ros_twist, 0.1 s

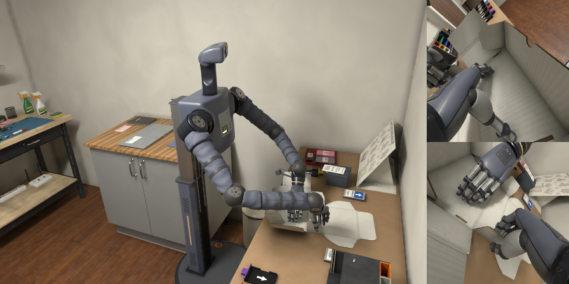R 583 -105 850, 16 1 -99, -11 99 0, 20, tips 15 29 124, 21 65 125, 4 64 125, -13 65 122, -28 67 109. L 448 14 803, 1 -1 -100, -11 99 -1, 96, tips 16 30 113, 21 -120 115, 4 -123 113, -12 -123 111, -29 -118 91. Base. Camera 730 -1289 1789, -43 81 -41, 89 44 -7

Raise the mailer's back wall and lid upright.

right_twist: {linear: {x: 0.000, y: 0.000, z: 0.000}, angular: {x: 0.00, y: 0.00, z: 0.00}}
right_gripper: {position: 0.011}
right_thumb: {thumb_x: 0.000, thumb_y: 0.026, thumb_z: 0.000}
right_index: {index_x: 0.000, index_y: -0.025, index_z: 0.000}
right_middle: {middle_x: 0.000, middle_y: -0.025, middle_z: 0.000}
right_ring: {ring_x: 0.000, ring_y: -0.025, ring_z: 0.000}
right_little: {little_x: 0.000, little_y: -0.025, little_z: 0.000}
left_twist: {linear: {x: 0.000, y: 0.000, z: 0.000}, angular: {x: 0.00, y: 0.00, z: 0.00}}
left_gripper: {position: 0.096}
left_thumb: {thumb_x: 0.000, thumb_y: 0.000, thumb_z: 0.000}
left_index: {index_x: 0.000, index_y: 0.000, index_z: 0.000}
left_middle: {middle_x: 0.000, middle_y: 0.000, middle_z: 0.000}
left_ring: {ring_x: 0.000, ring_y: 0.000, ring_z: 0.000}
left_little: {little_x: 0.000, little_y: 0.000, little_z: 0.000}
cmd_vel: {linear: {x: 0.000, y: 0.000}, angular: {z: 0.00}}
